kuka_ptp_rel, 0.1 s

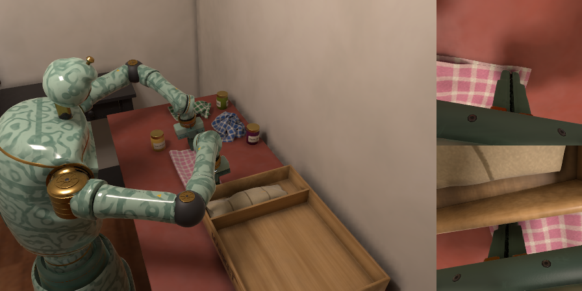R joints 103 34 -90 101 -132 105 123, 556 -144 16, 12 -1 -99, -99 -1 -12, 2. L joints 114 30 -103 99 117 -92 6, 555 120 18, 12 -1 -99, 99 -1 12, 2. Torso joints 198. Base. Camera 239 -1020 906, 28 75 -60, 93 -35 -1

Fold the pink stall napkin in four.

R: PTP_REL {A1 -0.01, A2 -0.02, A3 0.00, A4 -0.05, A5 0.00, A6 0.00, A7 -0.03}
R: GRIP(3.0)
L: GRIP(3.0)
